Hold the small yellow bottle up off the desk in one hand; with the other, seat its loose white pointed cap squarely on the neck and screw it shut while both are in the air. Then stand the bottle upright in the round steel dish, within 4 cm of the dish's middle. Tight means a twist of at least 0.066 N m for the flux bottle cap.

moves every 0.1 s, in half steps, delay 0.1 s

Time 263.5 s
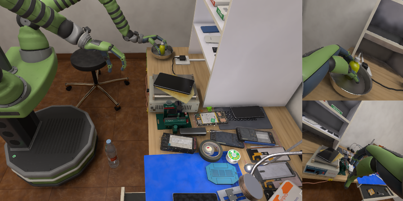C546 R465640432540591487586458472060t515503646i523578644m506578644e363537400 L521692550563546438423529443037t514483647i523432645m507431645e419595565

Lt503485500m499509496
hold
R499500498
hold
R499498496
hold
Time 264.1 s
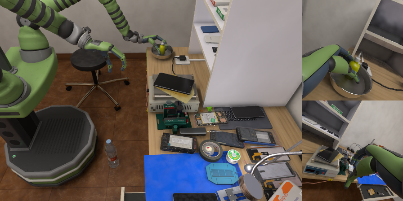C546 R465640432540591487586458472060t515503646i523578644m506578644e363538400 L521692550563546438423529443038t515484647i523432645m507431645e419596565

hold
hold
Lt501488501i498511497m500506498
Lt500496500i499504499m500502499
Lt500501500i500499500m500499500
Lt500502500i500499500m500499500
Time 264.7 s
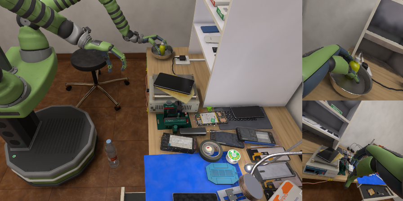C546 R465640432540591487586458472060t515503646i523578644m506578644e363538400 L521692550563546438423529443039t515485647i523431645m507430645e419596565

Lt500502500i500499500m500499500
Lt500502500i500498500m500498500
Lt500506499i500494499m500495499
Lt500510499i500492499m500494499
Lt500507499i500495499m499496499
Lt500503499i500499499
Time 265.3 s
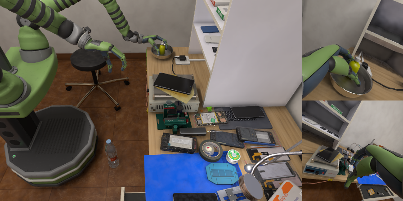C546 R465640432540591487586458472060t515503646i523578644m506578644e363538400 L521692551563546438423529443058t515495646i523422644m507423644e419596565

L498496501t500503499i500498500m500497500
L498492505t500506499i500494500m500494500
L495488515t500506499
L490478527
L482466540
L474448554
